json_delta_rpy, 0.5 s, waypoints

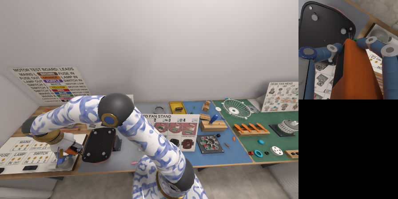R 304 469 1041, 2 1 -100, 25 97 1, 34, tips 0 -19 144, 27 9 145, -25 13 145. Base. Head -15 45. Camera 19 130 1612, 68 -18 -71, -26 -97 0

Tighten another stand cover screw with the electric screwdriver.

{"arm": {"position": {"x": 66.5, "y": -11.8, "z": 23.0}, "rotation": {"roll": 0.0, "pitch": 0.0, "yaw": -4.9}, "grip": 0.14, "thumb": {"thumb_x": 0.0, "thumb_y": 21.2, "thumb_z": -12.0}, "index": {"index_x": -34.5, "index_y": -14.8, "index_z": -20.4}, "middle": {"middle_x": 30.6, "middle_y": -12.9, "middle_z": -17.5}}, "head": {"pan": 0.2, "tilt": 0.0}}
